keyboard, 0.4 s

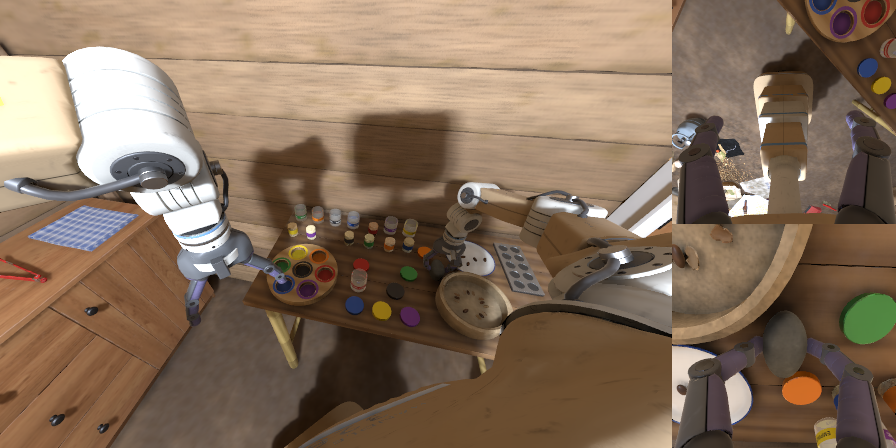R 356 641 476, 0 100 0, -97 0 22, 39, tips 0 -27 145, 0 28 146. L -165 354 203, 0 100 0, 85 0 53, 126, tips 0 75 146, 0 -74 147. Base. Head -32 42. Camera 675, 0 67 74, 100 0 0

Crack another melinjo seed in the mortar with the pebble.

R> r29 s1 e1 x15
